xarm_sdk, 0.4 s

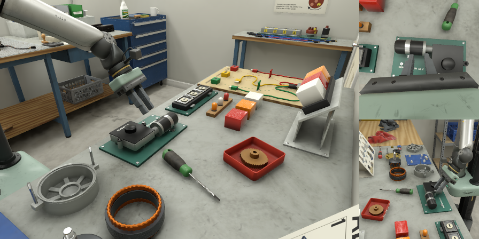R 324 445 90, 59 11 -80, 19 -98 0, 24. Base. Camera 784 -44 415, -50 72 -48, 82 57 0
arm.set_servo_cartesian([323.8, 444.8, 89.7, 180.0, -37.0, 10.8])
arm.set_gripper_position(182)
base.move(0.0, 0.0, 0.0)

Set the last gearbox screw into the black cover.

arm.set_servo_cartesian([311.6, 500.9, 75.3, 179.6, -37.4, 22.1])
base.move(0.0, 0.2, 0.0)
